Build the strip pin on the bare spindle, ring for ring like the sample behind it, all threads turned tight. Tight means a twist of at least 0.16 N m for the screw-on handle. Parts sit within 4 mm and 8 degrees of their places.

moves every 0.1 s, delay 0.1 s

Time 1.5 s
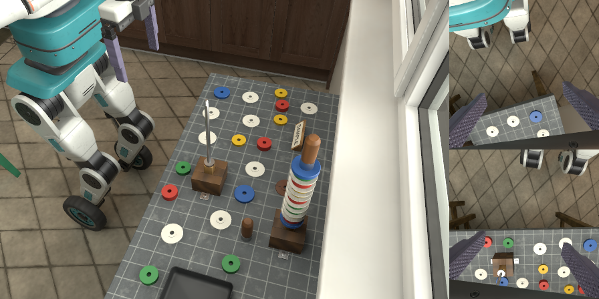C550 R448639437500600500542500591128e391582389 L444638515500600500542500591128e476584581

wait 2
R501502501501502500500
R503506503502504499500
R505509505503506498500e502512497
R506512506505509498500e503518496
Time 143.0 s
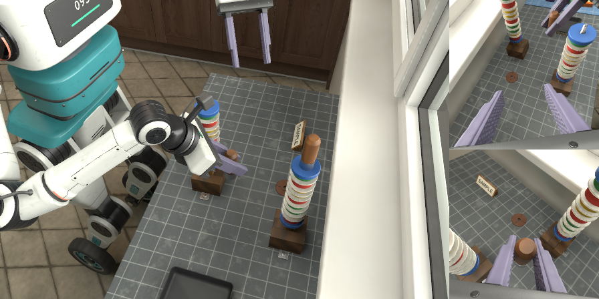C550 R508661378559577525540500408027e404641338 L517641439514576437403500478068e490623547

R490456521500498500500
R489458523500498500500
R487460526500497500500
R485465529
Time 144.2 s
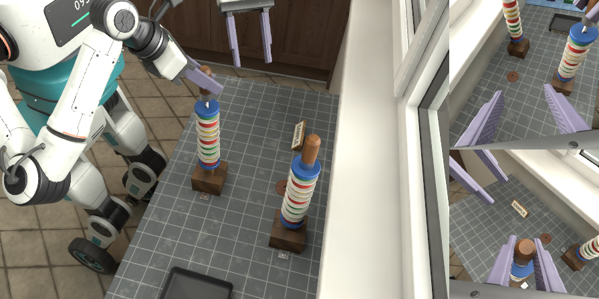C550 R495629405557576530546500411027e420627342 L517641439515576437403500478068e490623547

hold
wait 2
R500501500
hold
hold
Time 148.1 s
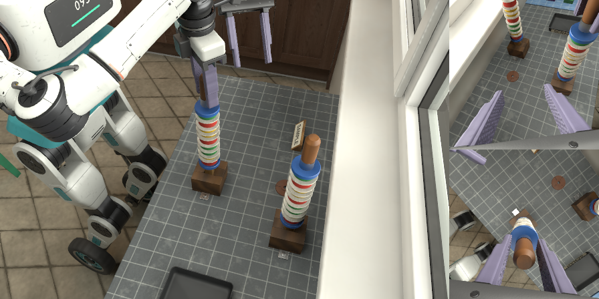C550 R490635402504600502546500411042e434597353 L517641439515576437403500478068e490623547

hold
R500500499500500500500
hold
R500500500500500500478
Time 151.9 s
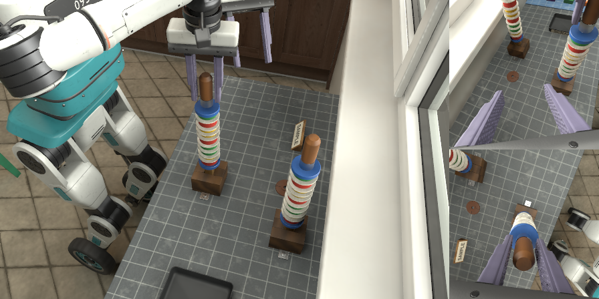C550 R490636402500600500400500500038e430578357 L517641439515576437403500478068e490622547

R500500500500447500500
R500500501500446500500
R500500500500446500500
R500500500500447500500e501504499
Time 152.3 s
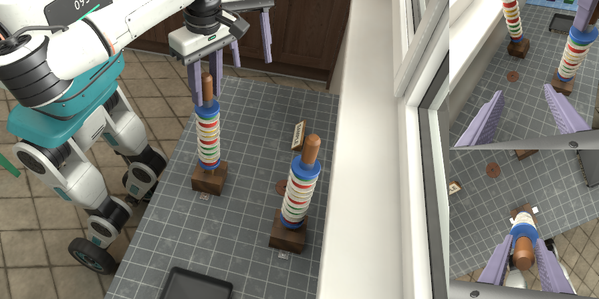C550 R490635402500600500432500426038e432581356 L517641439515576437403500478068e490622547

R500500500500447499500
R500500500500447500500
R500501500500447500500
R501500500500447500500
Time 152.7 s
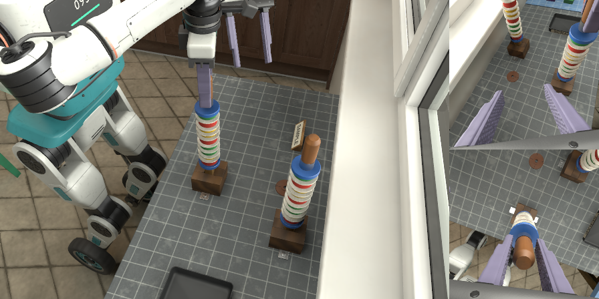C550 R490635402500600500507500400038e433584356 L517641439515576437403500478068e490622547

R500500500500447500500
R500500500500446500500e498496500
R500500500500446500500
R500499500500447500500
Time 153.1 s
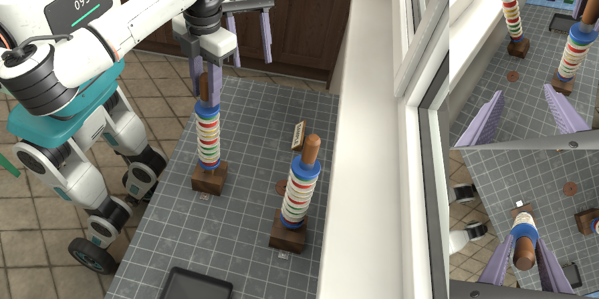C550 R490635402500600500578500438038e433585356 L517641439515576437403500478068e490622547

R500501500500447500500
R500501500500447500500e499497500
R500500500500447500500e497492500
R500499500500447500500
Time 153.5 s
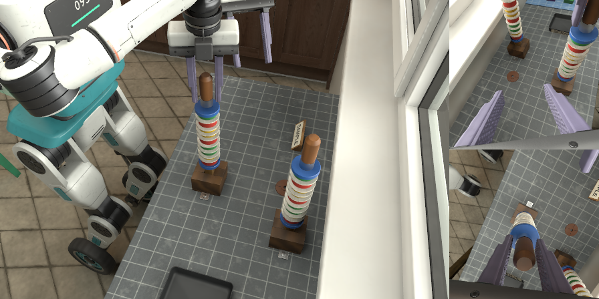C550 R490636402500600500599500514038e433585356 L517641439515576437403500478068e490622547

R500500500500446500500
R500500500500446500500e501502500
R500500500500447500500e499494501
R500500500500447500500
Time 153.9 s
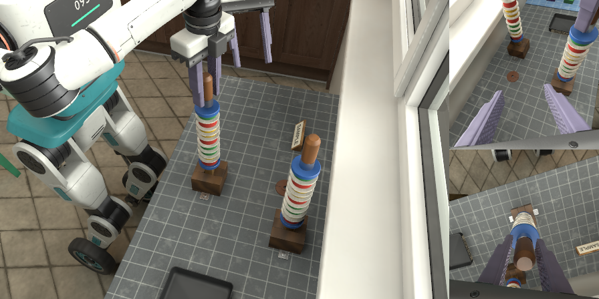C550 R490636402500600500556500583038e433586356 L517641439515576437403500478068e490622547

R500500500500447500500
R500500500500447500500
R500500500499450500500
R500500500499469500500
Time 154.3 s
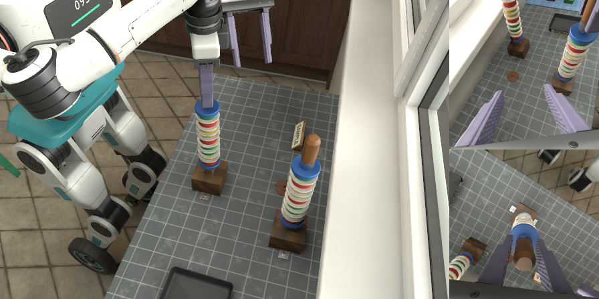C550 R490635402500600500479500598038e433586356 L517641439515576437403500478068e490622547

R500500500500490500500
hold
hold
R500500500500500500482
hold
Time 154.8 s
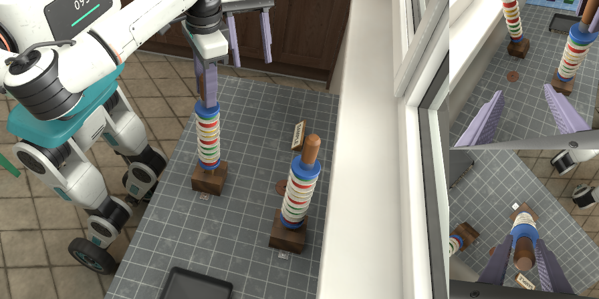C550 R490635402500600500462500592038e434587356 L517641439515576437403500478068e490622547

hold
hold
hold
hold
R500500500500504500500
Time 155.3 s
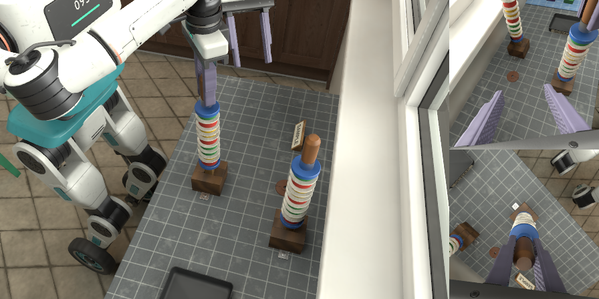C550 R490635402500600500462500592027e434587356 L517641439515576437403500478068e490622547

R500500500500523500500e498494500
R500500500500543500490
R500500500500551500500
R500500500500553500500
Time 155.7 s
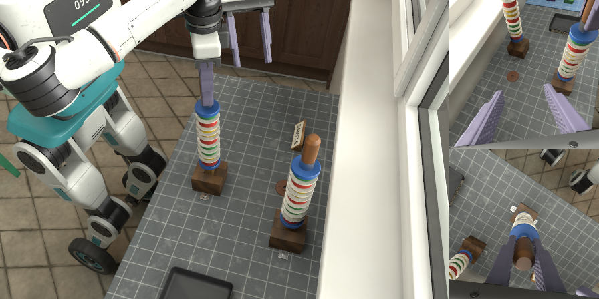C550 R490635402500600500495500600027e433585356 L517641439515576437403500478068e490622547

R500500500500553500500
R500500500500553500500
R500500500500554500500
R500500500500554500500e497491501
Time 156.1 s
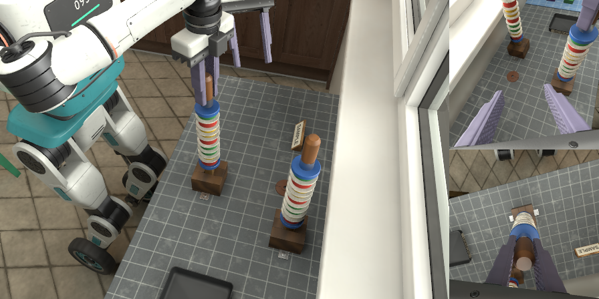C550 R490635402500600500569500572027e432583356 L517641439515576437403500478068e490622547

R500500500500553500500
R500500500500553500500
R500500500500553500500
R500500500500553500500
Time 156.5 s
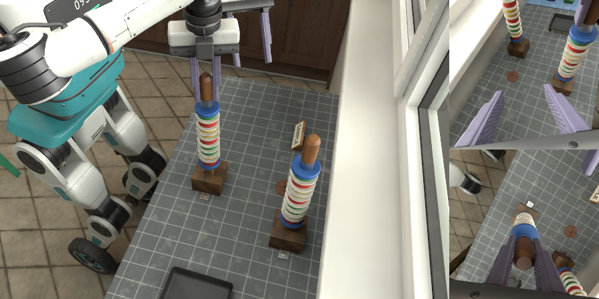C550 R490636402500600500600500498027e431580357 L517641439515576437403500478068e490622547

R500500500500553500500e496490502
R500500500500553500500
R500501500500553500500
R500501500500553500500
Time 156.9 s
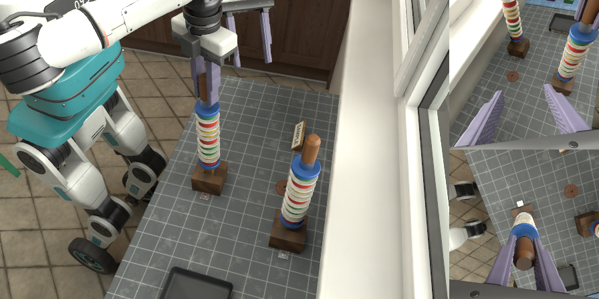C550 R490636402500600500567500426027e430576357 L517641439515576437403500478068e490622547

R500501500500553500500
R500501500500553500500e496488504
R500501500500554500500
R500501500500554500500
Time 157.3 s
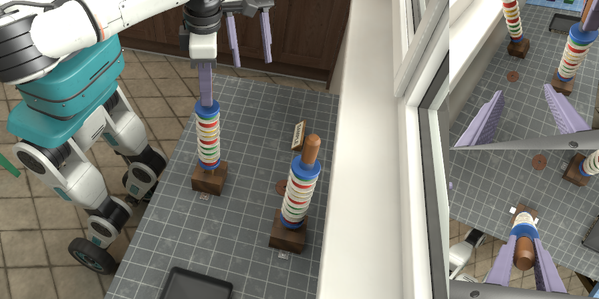C550 R490636402500600500492500400027e429572359 L517641439515576437403500478068e490622547

R500501500500553500500
R500501500500553500500
R500501500500553500500
R500501500500553500500
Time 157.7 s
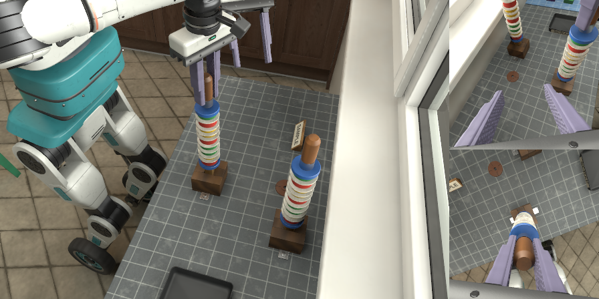C550 R490636402500600500421500439027e427568361 L517641439515576437403500478068e490622547

R500501500500553500500e495487508
R500501500500553500500
R500501500500553500500
R500501500500549500500
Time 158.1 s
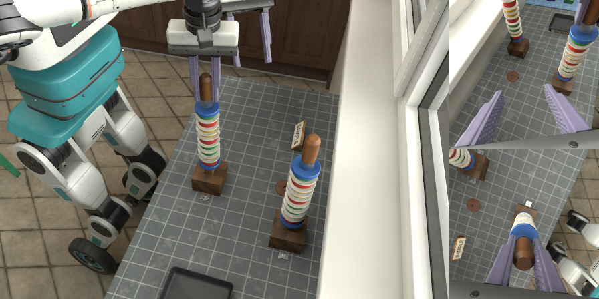C550 R490636402500600500401500516027e425563364 L517641439515576437403500478068e490622547

R500501500500530500500
R500501500500510500500
R500500500500502500500
hold
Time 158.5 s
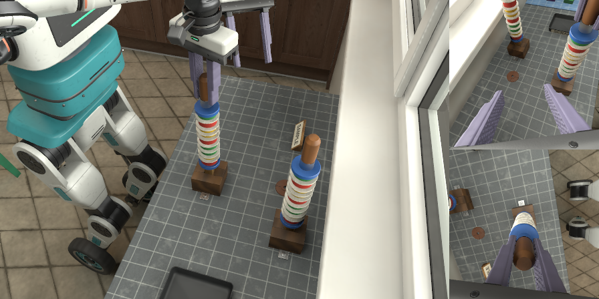C550 R490636402500600500419500559027e424560366 L517641439515576437403500478068e490622547

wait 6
R500500500500500500511
hold
hold
hold
hold
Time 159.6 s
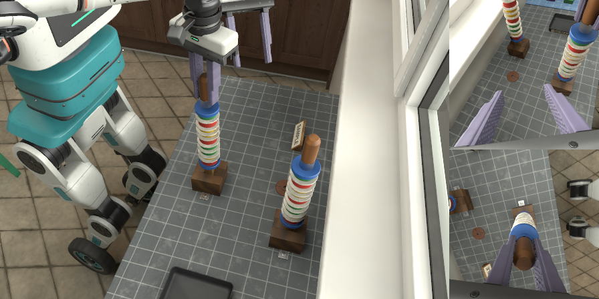C550 R490636402500600500420500559030e424560366 L517641439515576437403500478068e490622547

hold
R500500500500488500500
R500500500500467500500
R500500501500453500500
